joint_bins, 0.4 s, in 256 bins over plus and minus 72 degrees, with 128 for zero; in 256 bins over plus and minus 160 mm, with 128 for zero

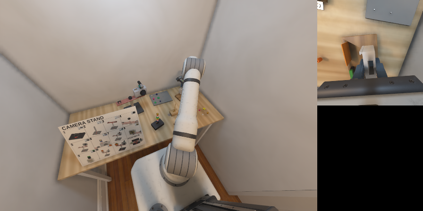R joints 35 58 67 0 55 -137, 622 -393 92, 0 0 -100, 98 21 1, 25. Torso joints 507. Base. Camera -5 120 774, 59 -25 -77, -38 -92 0

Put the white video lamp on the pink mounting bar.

126 120 137 128 127 132 0 128 128 128 128
